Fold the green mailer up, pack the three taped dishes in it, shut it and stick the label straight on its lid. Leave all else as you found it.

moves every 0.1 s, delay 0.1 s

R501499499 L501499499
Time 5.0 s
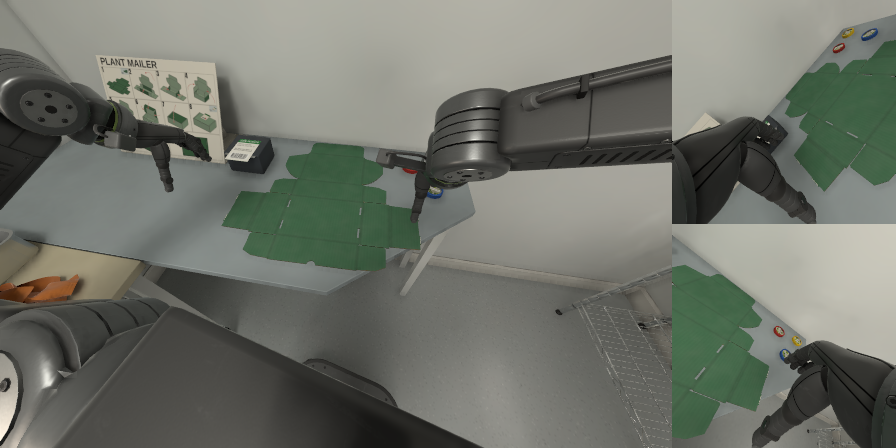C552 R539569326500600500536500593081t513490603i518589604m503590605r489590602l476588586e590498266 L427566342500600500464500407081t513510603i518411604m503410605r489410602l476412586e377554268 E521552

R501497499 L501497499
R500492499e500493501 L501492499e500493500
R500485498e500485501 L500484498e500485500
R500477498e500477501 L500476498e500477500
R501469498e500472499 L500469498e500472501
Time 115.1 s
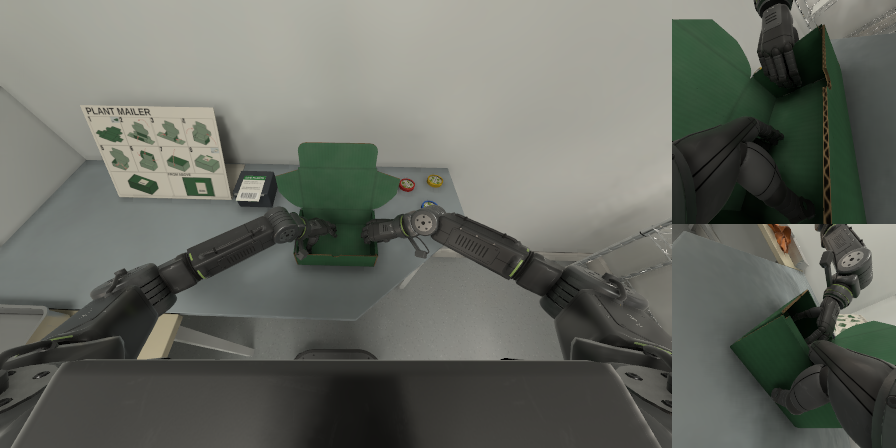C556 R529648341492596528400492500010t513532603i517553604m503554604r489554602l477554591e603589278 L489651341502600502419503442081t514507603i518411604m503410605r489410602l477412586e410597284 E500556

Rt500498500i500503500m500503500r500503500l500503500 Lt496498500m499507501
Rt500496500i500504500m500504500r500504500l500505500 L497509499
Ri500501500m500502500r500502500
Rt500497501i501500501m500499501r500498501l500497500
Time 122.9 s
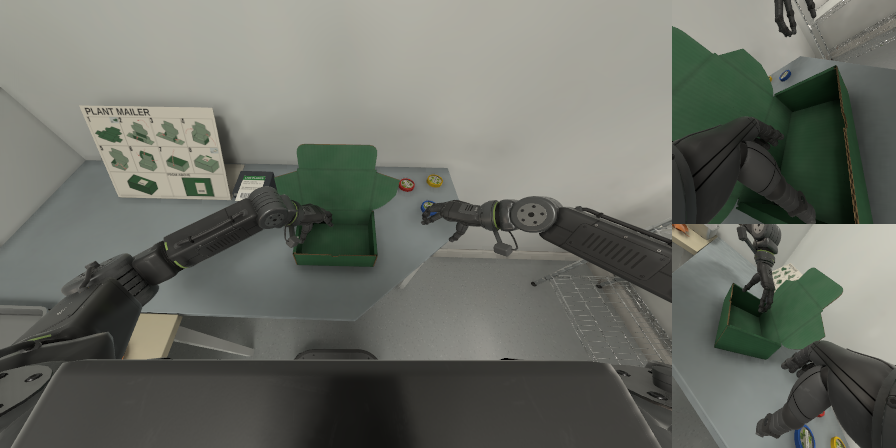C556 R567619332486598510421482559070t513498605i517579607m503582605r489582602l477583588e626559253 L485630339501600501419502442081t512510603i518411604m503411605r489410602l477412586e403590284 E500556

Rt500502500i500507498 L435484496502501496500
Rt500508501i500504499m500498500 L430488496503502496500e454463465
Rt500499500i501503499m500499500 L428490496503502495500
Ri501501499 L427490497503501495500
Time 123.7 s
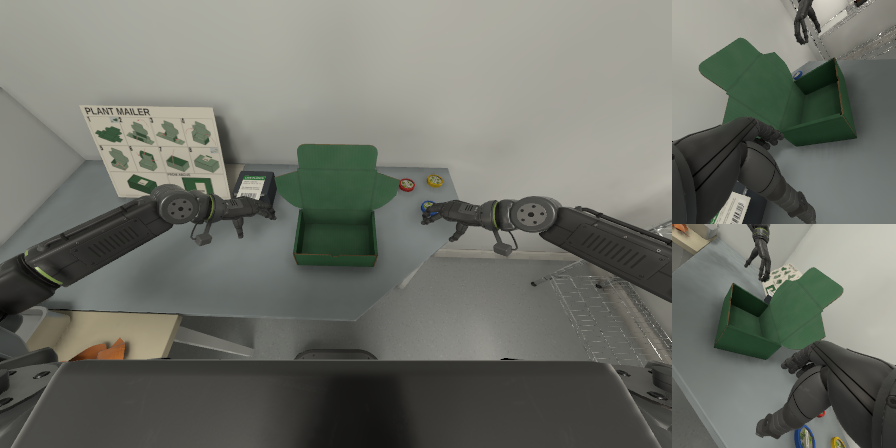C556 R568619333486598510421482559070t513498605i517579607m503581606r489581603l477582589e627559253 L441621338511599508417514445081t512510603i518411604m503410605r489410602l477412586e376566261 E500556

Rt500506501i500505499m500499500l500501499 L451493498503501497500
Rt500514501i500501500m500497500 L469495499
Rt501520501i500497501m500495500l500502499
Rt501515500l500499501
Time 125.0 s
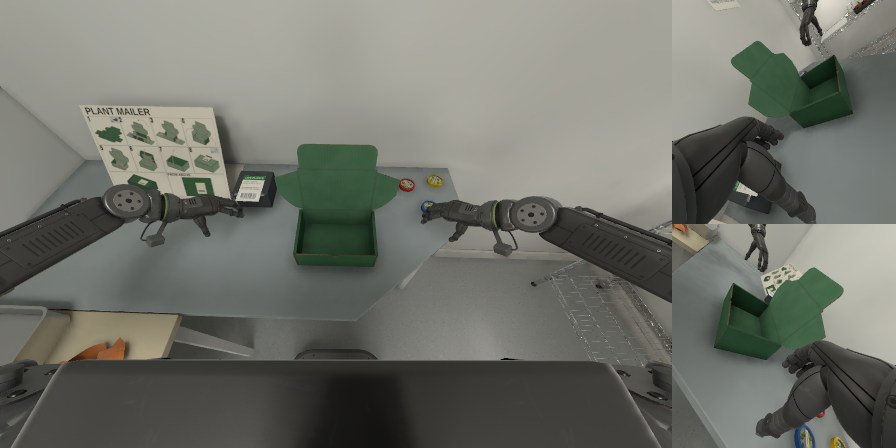C556 R568619332486598510421482559071t513498605i517581606m503581605r489581603l477580590e627559253 L425619338515598510417518447081t512510603i518411604m503410605r489410602l477412586e374561256 E500556

hold
hold
B500497502
B500487510
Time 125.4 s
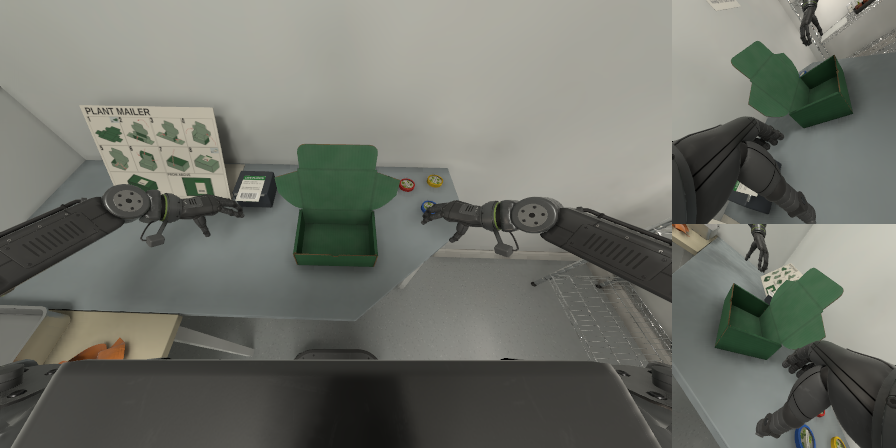C556 R568619332486598510421482559071t513498605i517581606m503581605r489581603l477580590e627558253 L425619338515598510417518447081t512510603i518411604m503410605r489410602l477412586e374561256 E500556

B499473520
B499460529
B500451536
B500445540
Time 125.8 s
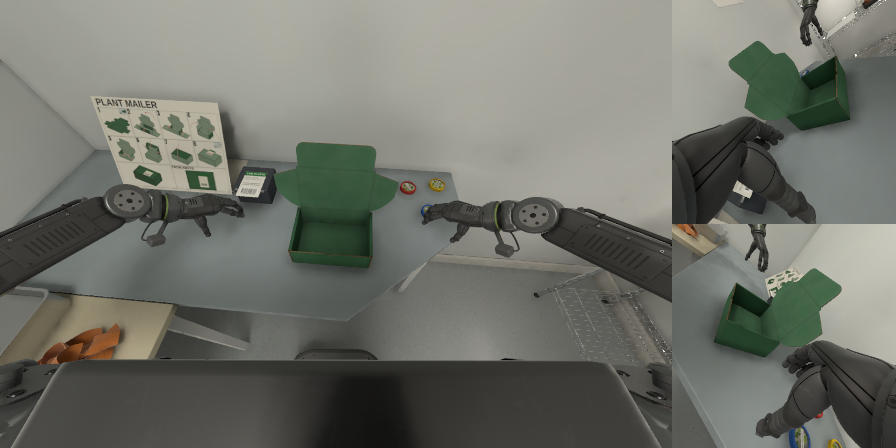C556 R569619332486598510421482559071t513498605i517581606m503581605r489581603l477580590e628558253 L426619338515598510417518447081t512510603i518411604m503410605r489410602l477412586e374561256 E500556

B500443542
B500445541
B500451536
B500460529
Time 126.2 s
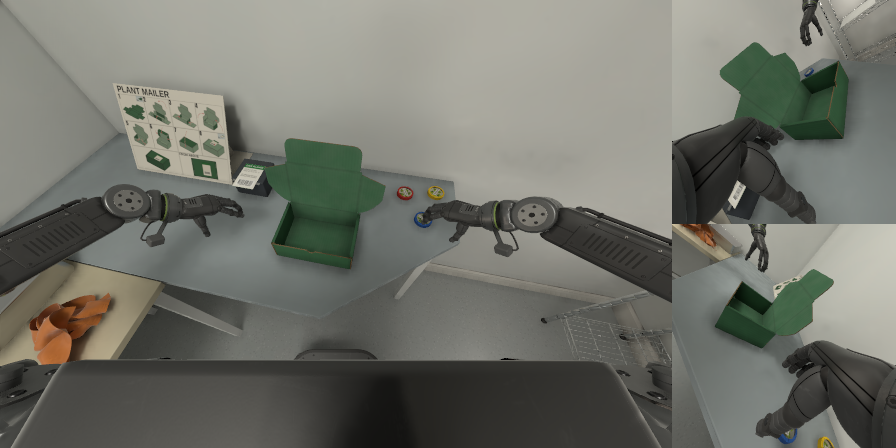C556 R567619332486598510421482559071t513498605i517581606m503581605r489581603l477580590e626559253 L425619338514598510417518447081t512510603i518411604m503410605r489410602l477412586e373561256 E500556

B500472521
B500486511
hold
hold
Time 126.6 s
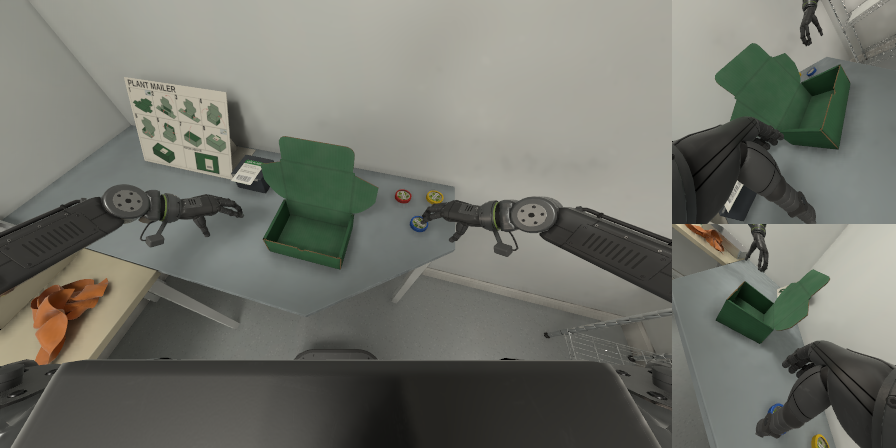C556 R567619332485598510421482559071t513498605i517581606m503581605r489581603l477580590e626559253 L424619338514598510417518446081t512510603i518411604m503410605r489410602l477412586e372561256 E500556

hold
hold
hold
hold
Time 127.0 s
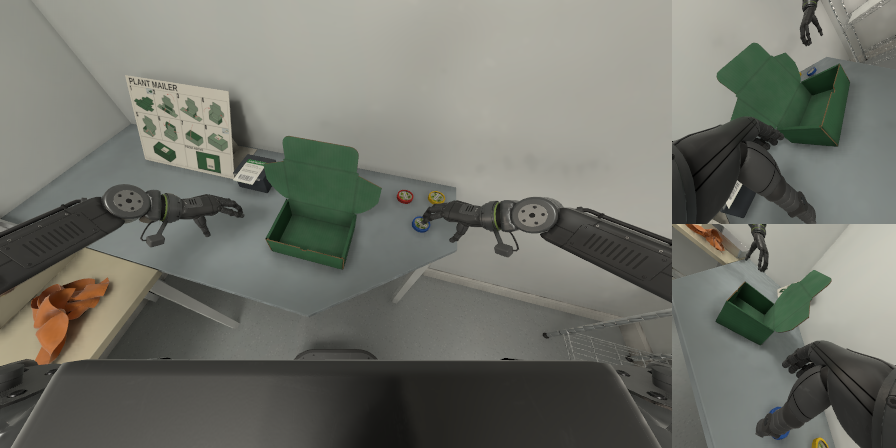C556 R568619332486598510421482559071t513498605i517581606m503581605r489581603l477580590e627558253 L426619338515598510417518447081t512510603i518411604m503410605r489410602l477412586e374561256 E500556

hold
hold
hold
hold
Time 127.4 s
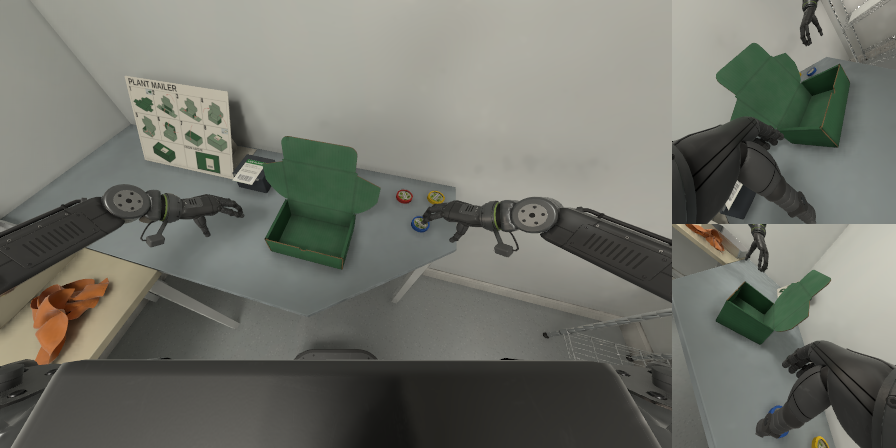C556 R568619332486598510421482559071t513498605i517581606m503581605r489581603l477580590e627558253 L425619338515598510417518447081t512510603i518411604m503410605r489410602l477412586e374561256 E500556

hold
R502509516498503498500
R502519534496506495500
R503527548494508493500
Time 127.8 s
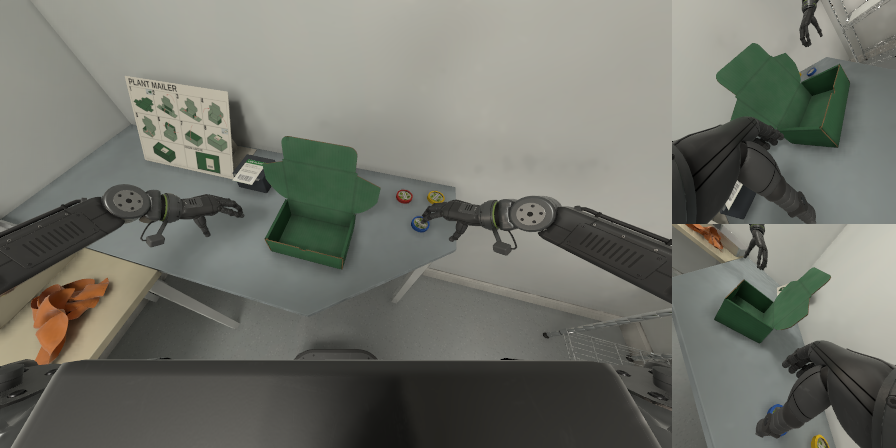C556 R568620335487599510422484560071t513498605i517581606m503581605r489581603l477580590e627559254 L425619338515598510417518447081t512510603i518411604m503410605r489410602l477412586e373561256 E500556

R503530554494509492500
R503531555493510491500
R503529552494509491500
R502521537496507493500
